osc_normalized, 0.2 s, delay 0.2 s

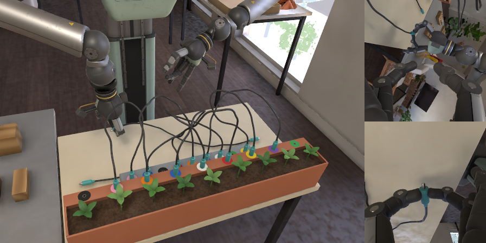R 443 -186 71, -7 10 -99, -98 -22 5, 6, tips 0 -14 128, 23 78 145, 0 10 130, -23 82 144. L 393 9 227, 27 -86 -43, 38 -32 87, 27, tips 0 23 145, 23 -103 129, 0 -21 147, -23 -102 129. Base. Camera 1162 -278 711, -70 32 -64, 37 93 7

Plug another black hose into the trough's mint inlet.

[-0.045, 0.122, 0.085, 0.106, 0.057, 0.188, 1.00, 0.000, 0.000, 0.000, 0.000, 0.000, 0.000, 0.000, 0.000, 0.000, 0.000, 0.000, 0.000, 0.015, -0.059, -0.048, 0.000, 0.000, 0.000, 0.58, 0.000, 0.000, 0.000, 0.000, 0.000, 0.000, 0.000, 0.000, 0.000, 0.000, 0.000, 0.000, 0.000, 0.000, 0.000]
